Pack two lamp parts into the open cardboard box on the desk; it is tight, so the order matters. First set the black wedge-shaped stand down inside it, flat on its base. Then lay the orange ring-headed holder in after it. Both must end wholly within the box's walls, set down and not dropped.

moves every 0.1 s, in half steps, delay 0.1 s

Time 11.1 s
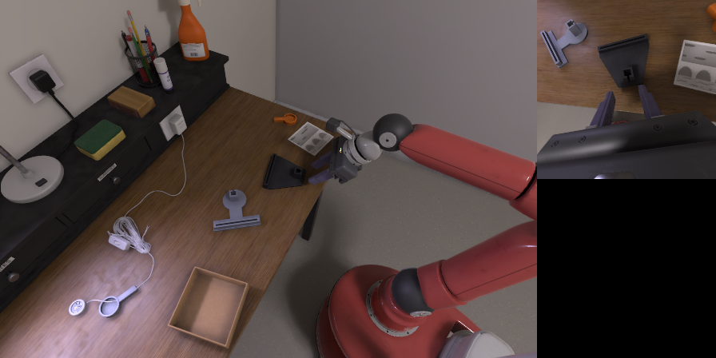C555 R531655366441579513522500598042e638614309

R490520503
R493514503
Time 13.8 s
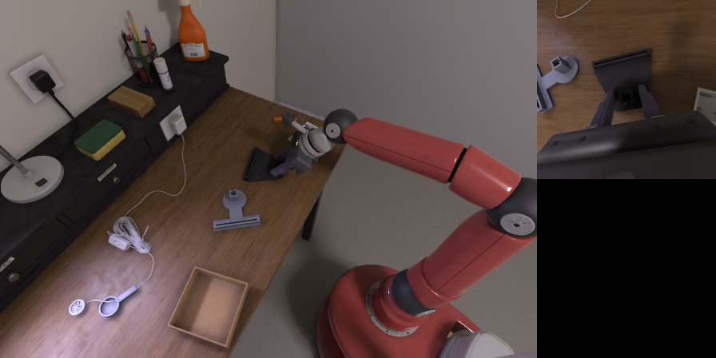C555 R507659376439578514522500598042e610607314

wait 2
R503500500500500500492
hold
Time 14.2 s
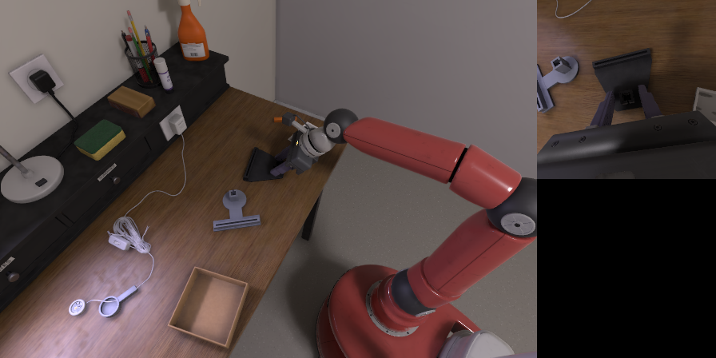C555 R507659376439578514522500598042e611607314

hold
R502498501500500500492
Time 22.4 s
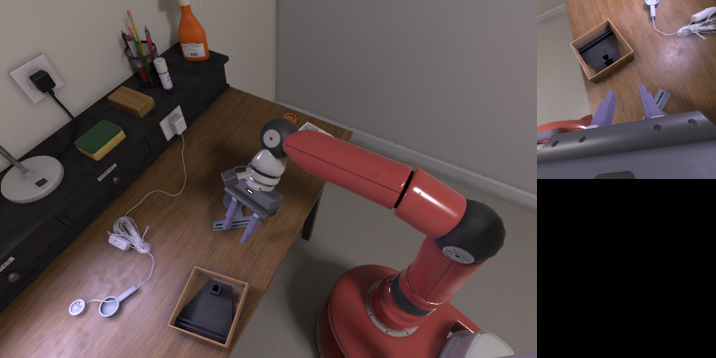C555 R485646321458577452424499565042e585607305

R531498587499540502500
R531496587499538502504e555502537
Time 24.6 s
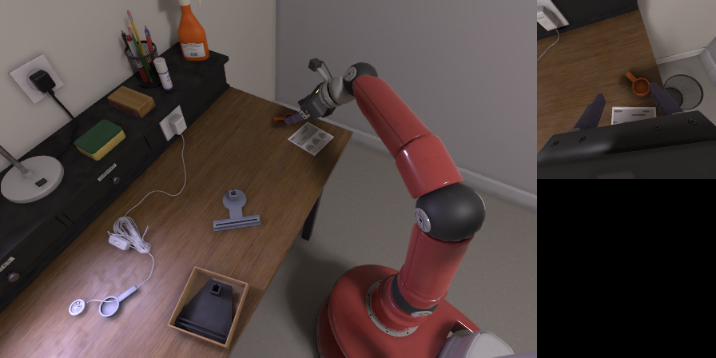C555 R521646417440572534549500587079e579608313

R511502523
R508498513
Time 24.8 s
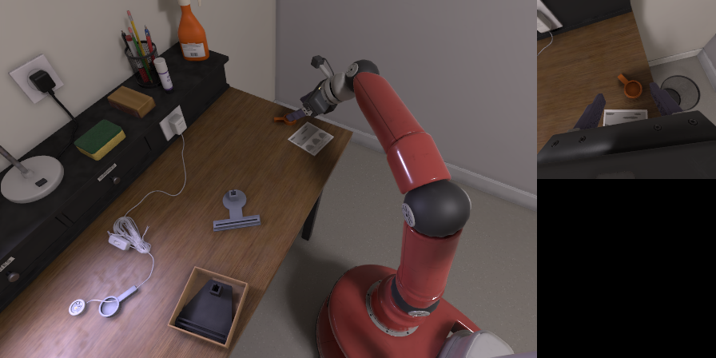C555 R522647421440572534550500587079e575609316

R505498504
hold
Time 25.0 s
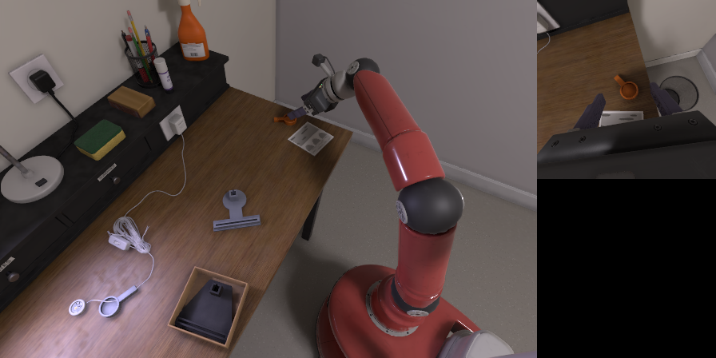C555 R523647423440572535550500587079e574610317

hold
hold
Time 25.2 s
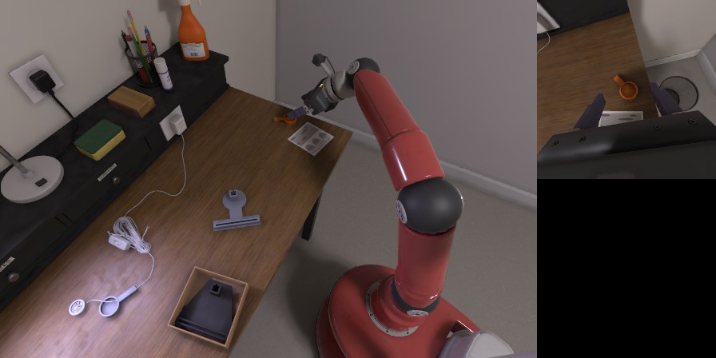C555 R523647423440572535550500587079e574610317

R501498498499504502500
R501498498499508502500
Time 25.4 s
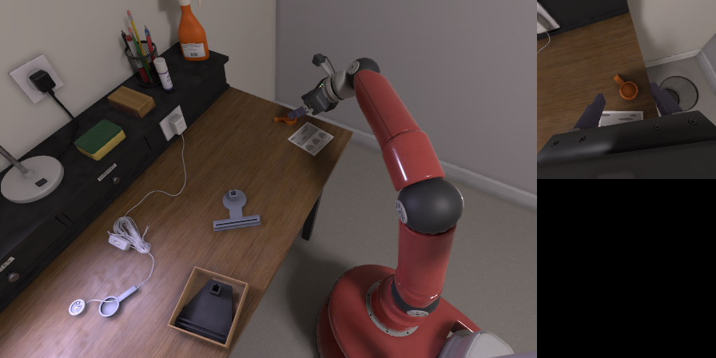C555 R523647423440572535550500587079e574610317

R501498496500516500500
R502498494500522500500
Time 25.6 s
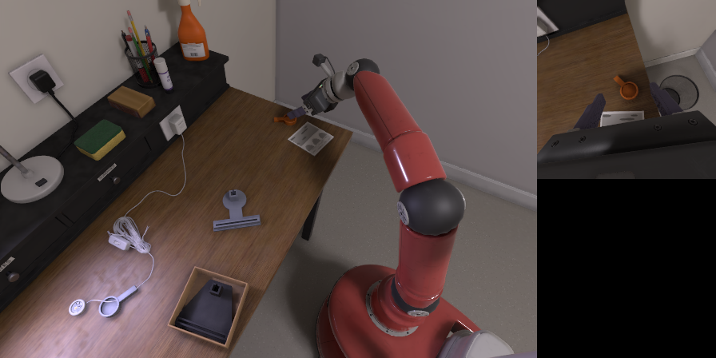C555 R523647423441572537553501585079e574610316

R500498493500526500500e513494472
R502498494500526500500
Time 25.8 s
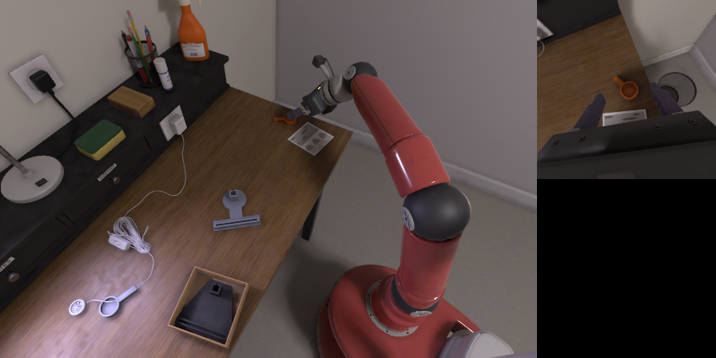C555 R523647422444572542560501580079e575609313

R501498496500520500500
R501498496500512500500
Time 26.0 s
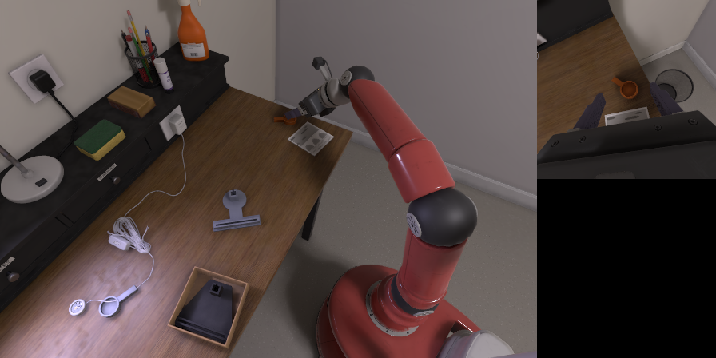C555 R523647421448572547567501574079e576609311

hold
hold
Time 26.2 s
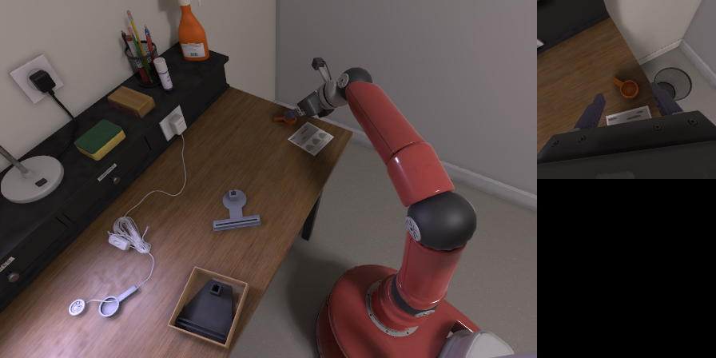C555 R522647421450572548570501572079e576609309

hold
R499506504500500500488
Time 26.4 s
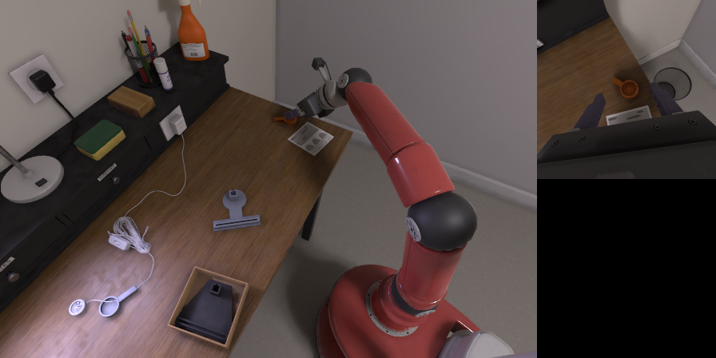C555 R523647421450572548570501571079e576609309

R497516508500502500482
R491530513
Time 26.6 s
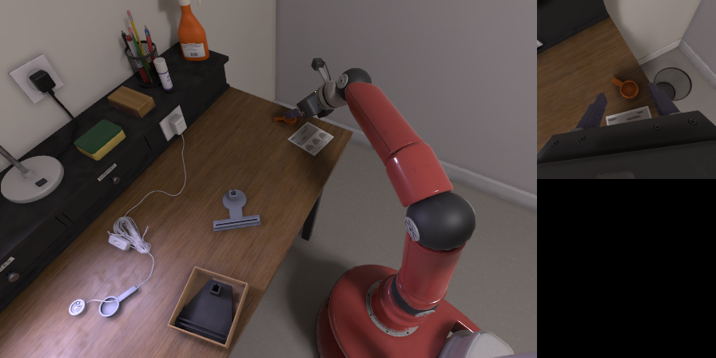C555 R522647421450572548570501571073e575609309

R487538515
R486542517500502500500
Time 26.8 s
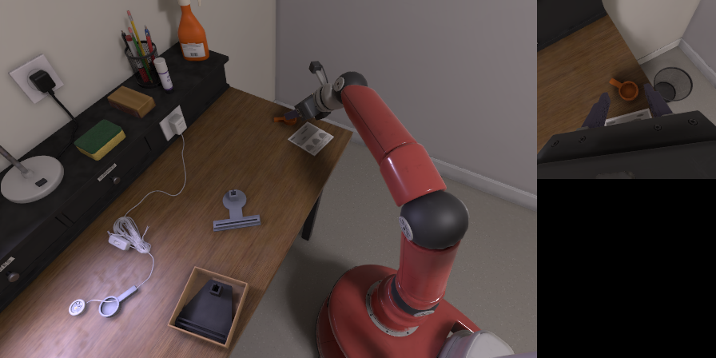C555 R521651423451572549571501571061e573609310

R488538516
R491530513
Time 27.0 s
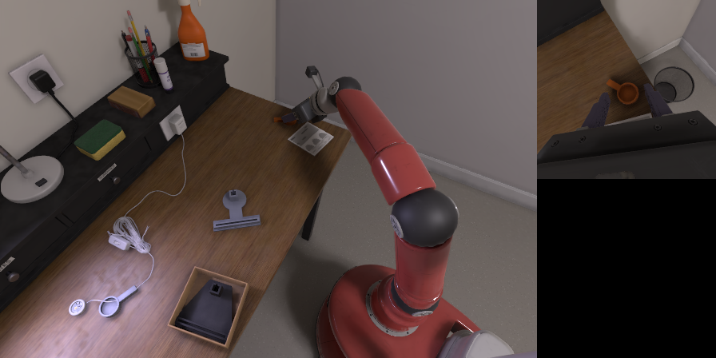C555 R519656425451572549571500570061e570610311

R496520509
R496512505
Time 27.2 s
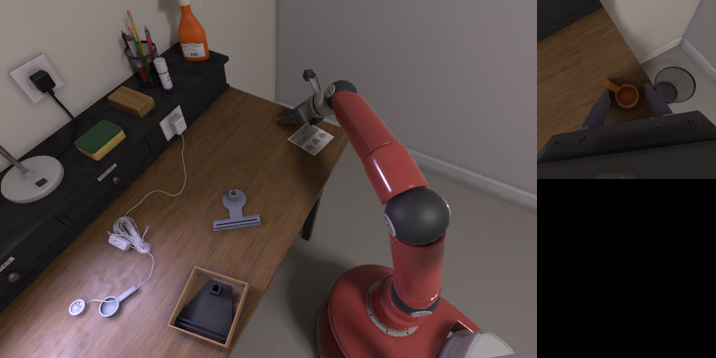C555 R518659426451572549571500570061e568611312

R499508502
hold
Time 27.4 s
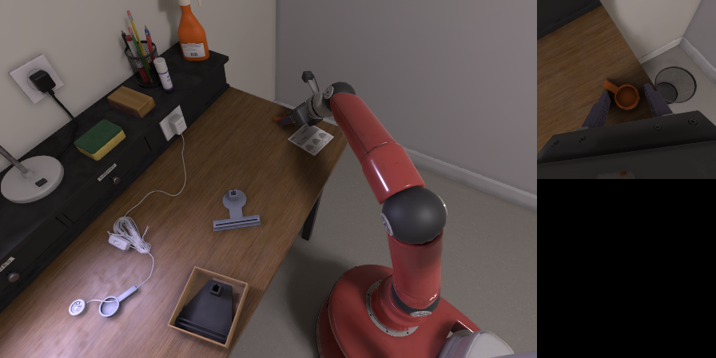C555 R518660427451572549571500570061e567612313

hold
hold
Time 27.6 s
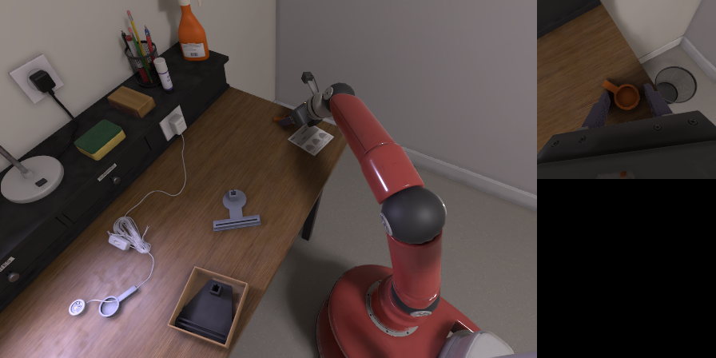C555 R517661427451572549571500570061e567612313

R502498501500500500496
hold
R501498498500500500496
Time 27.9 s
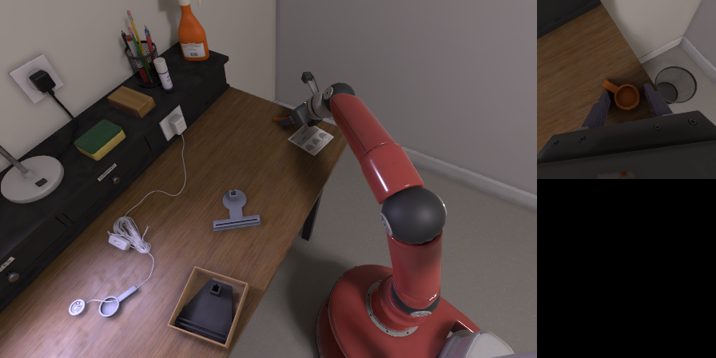C555 R517661427451572549571500570056e566612313

hold
R503498500500500500496
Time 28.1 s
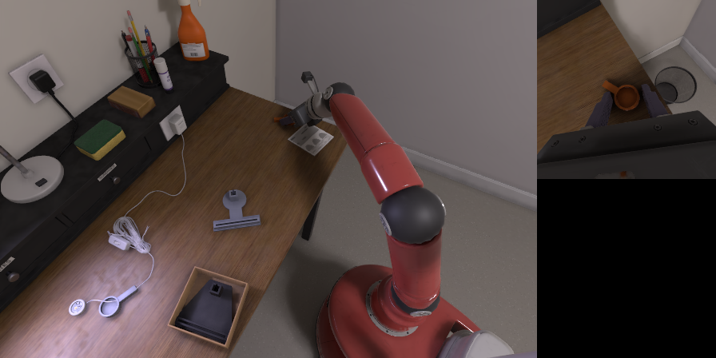C555 R517661427451572549571500570052e566612313

hold
R502500501500500500496
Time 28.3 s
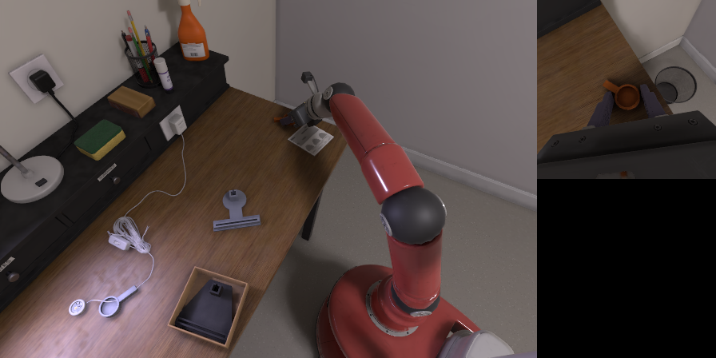C555 R517660426451572549571500570048e566612313

hold
R503498500502500501496
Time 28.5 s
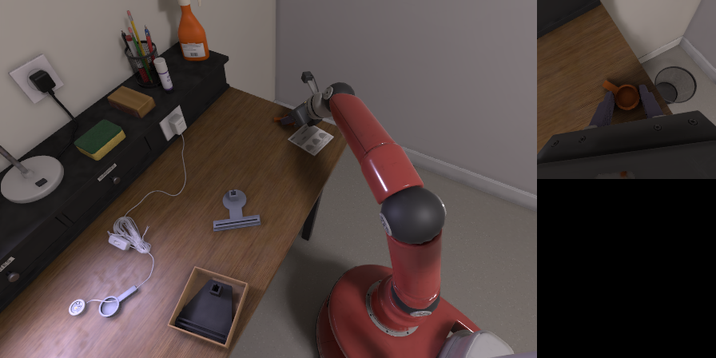C555 R517661427451572549571500570044e566612313

hold
R503498500500500500496
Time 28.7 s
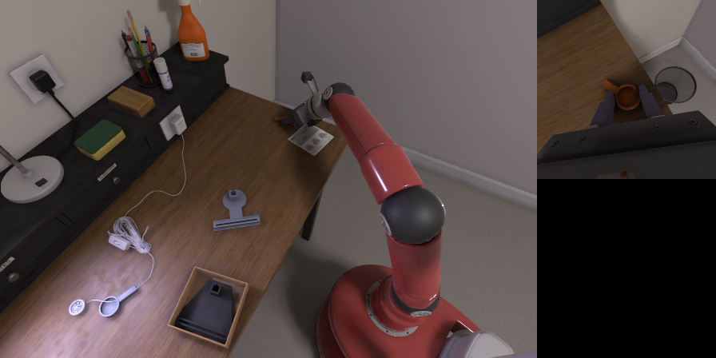C555 R517661427451572549571500570042e566612313

hold
R501494498
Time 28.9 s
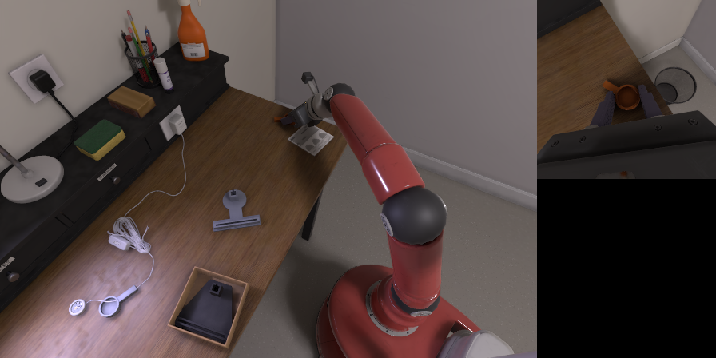C555 R518661426451572550571500570042e567612313

R501488498
R500476493499496502500e513496499
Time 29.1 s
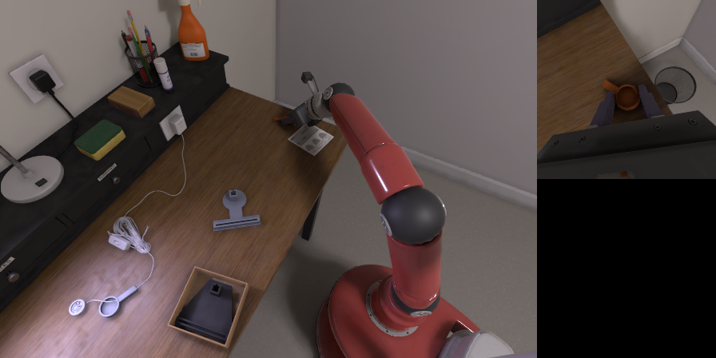C555 R517660426451572549571500570042e566612313

R496462482499492502500e522492496
R491450469500486500500
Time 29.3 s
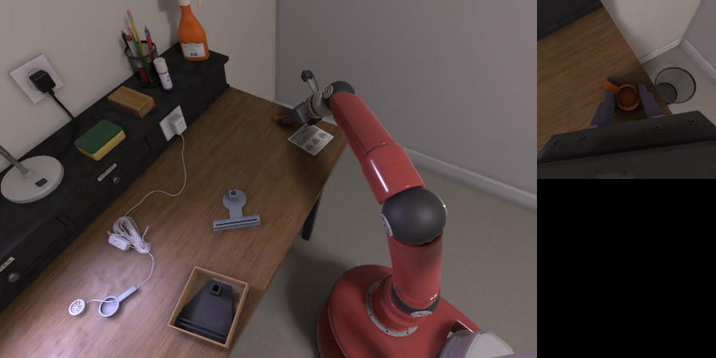C555 R517658426451572549570500571042e567612313

R481450452500480500500
R477458439500472500500
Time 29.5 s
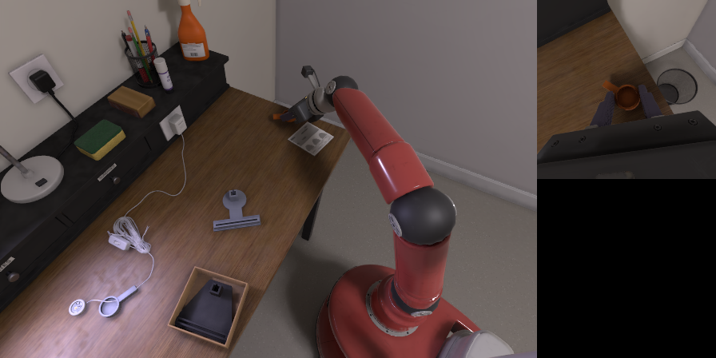C555 R516653423449572546567500574042e571610312

R474470430500466500500
R474482427500462500500e566486498
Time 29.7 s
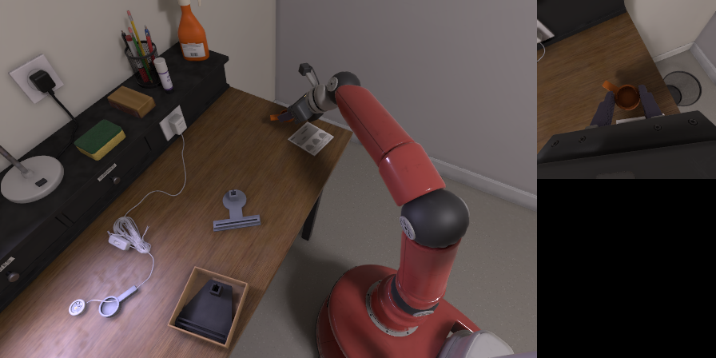C555 R514650418446572543562500578042e575609310

R473490424499462502500
R475494425499462502500
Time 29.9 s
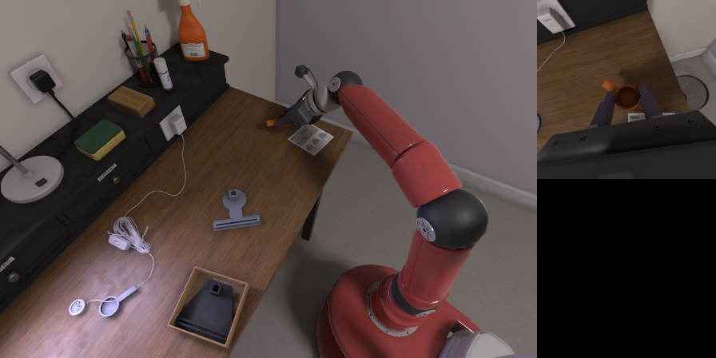C555 R511647409440572534548500587042e582607310

R473494424500462500500
R475494422500460500500
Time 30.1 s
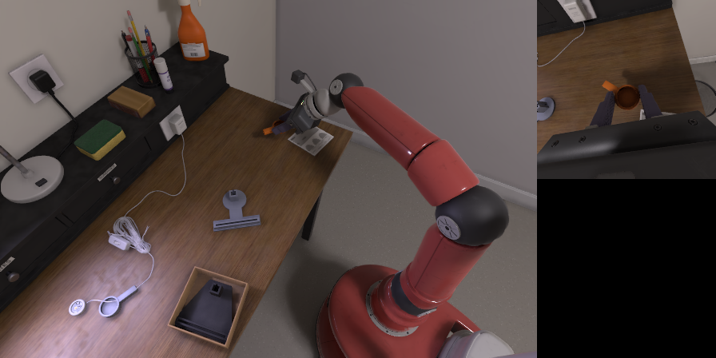C555 R508646401435572525536500593042e589606311

R475494422500460500500
R476494424500462500500
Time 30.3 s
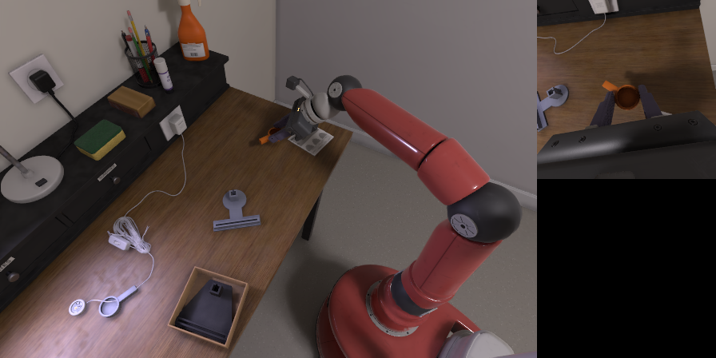C555 R505646395433572518526500597042e594606312

R476492424499462502500
R477492422499462502500e500500500
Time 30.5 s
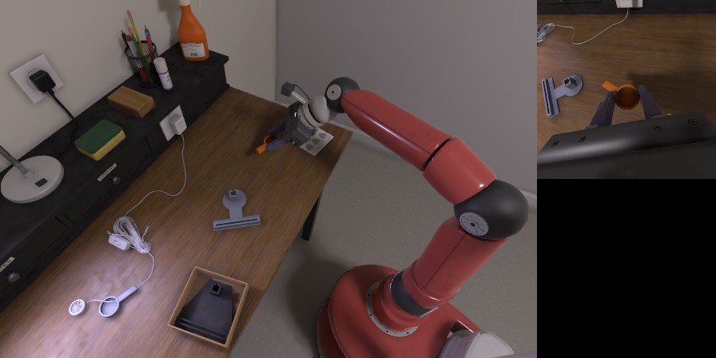C555 R502645385431572506508500600042e597606313

R477494422500462500500e487500493
R479494423500462500500e481500492
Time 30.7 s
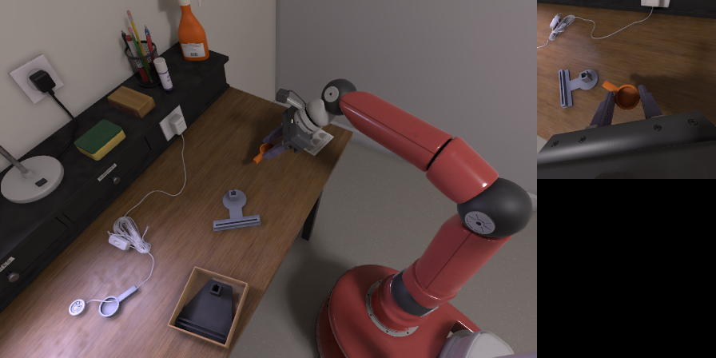C555 R499645377430572496494500600042e598606313

R479492423500460500500e475500490
R478494425500460500500
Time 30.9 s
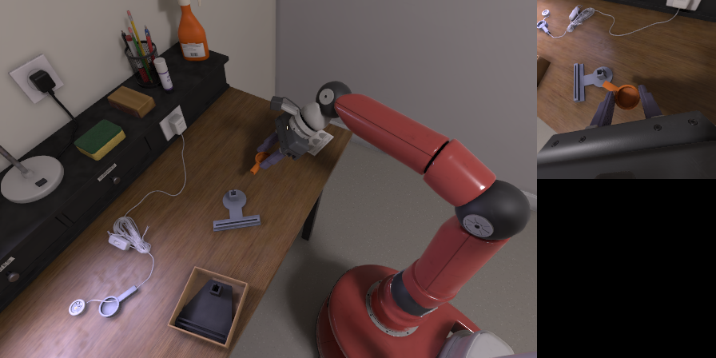C555 R497644369432572487481500598042e596606313

R479494423499462502500
R479494423499462502500
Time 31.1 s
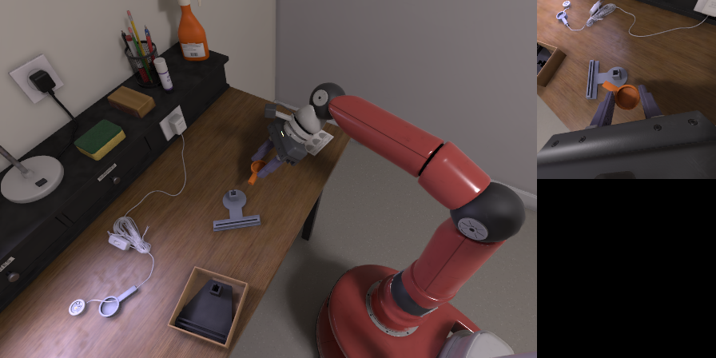C555 R495644361435572477466500594042e593606311

R480494422500462500500
R477498419498462499500
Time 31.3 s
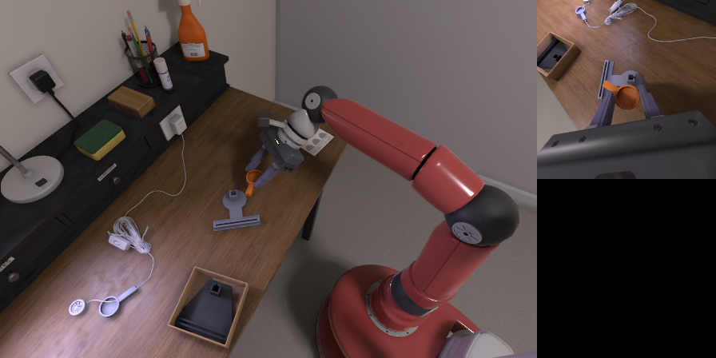C555 R492643353438572468454499589042e590606310

R478498418498462499500
R478498415500460500500
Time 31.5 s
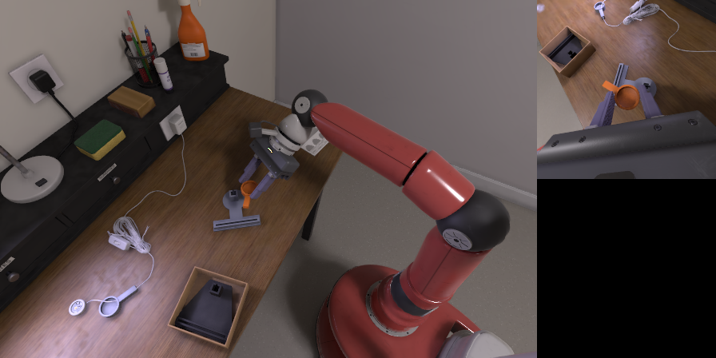C555 R490643344443572460442500582042e586607307

R479500413500460500500
R477500412499462502500
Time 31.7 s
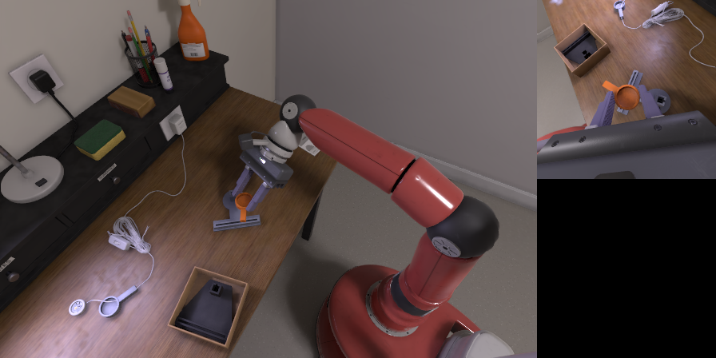C555 R487643335450572452431500572042e581607305

R476502414499462502500
R477500412500462500500e457512481
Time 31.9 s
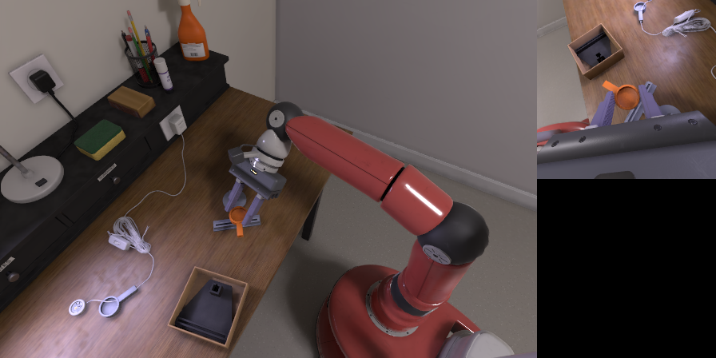C555 R485643328456572447424500564042e577608303

R476502414500462500500e456514483
R478500415499462502500e454516482
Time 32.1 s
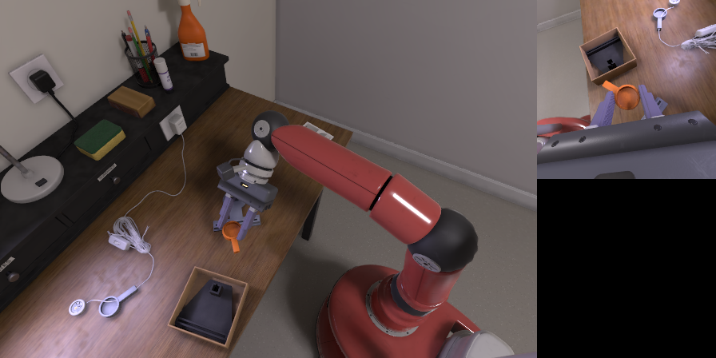C555 R482644316465572440413500550042e573610300

R479502416499462502500e451520479
R479502416500462500500e449522478
